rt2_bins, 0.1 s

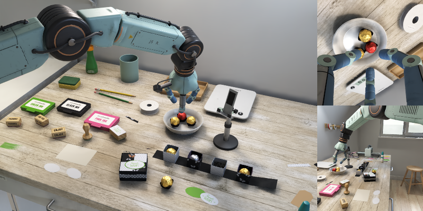R 690 167 97, 11 27 -96, 40 87 29, 37, tips 0 -26 147, 23 13 147, -23 13 147. Camera 243 -721 740, 32 77 -55, 93 -38 1

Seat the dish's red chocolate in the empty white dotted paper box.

0 131 132 124 128 124 136 189 128 128 128 128 128 128 128 128 128
